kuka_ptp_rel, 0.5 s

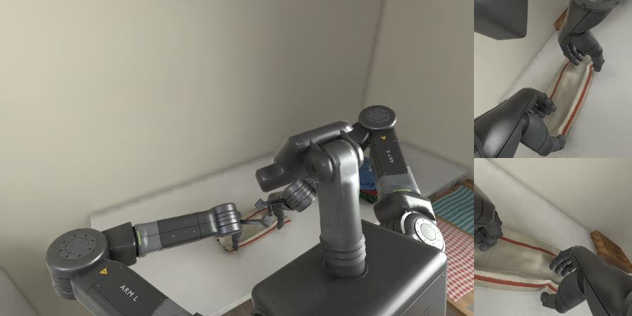R joints 136 40 -121 140 61 -85 121, 447 -166 29, 6 -2 -100, 94 -33 6, 45, tips 15 17 124, 21 77 125, 4 77 125, -12 77 122, -27 79 109. L joints 118 29 -101 127 56 -64 75, 456 -11 27, 5 -3 -100, -82 57 -5, 47, tips 16 -16 124, 21 -78 125, 4 -78 125, -12 -78 122, -27 -80 109. Torso joints 115. Base. Camera -58 285 675, 73 -45 -51, -55 -84 -5

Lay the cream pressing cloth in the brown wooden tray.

R: PTP_REL {A1 -1.47, A2 0.26, A3 -0.51, A4 -1.13, A5 -1.52, A6 0.95, A7 -0.43}
R: GRIP(45.2)
L: PTP_REL {A1 -1.01, A2 0.14, A3 -0.37, A4 -0.59, A5 -0.73, A6 0.70, A7 -0.26}
L: GRIP(47.2)
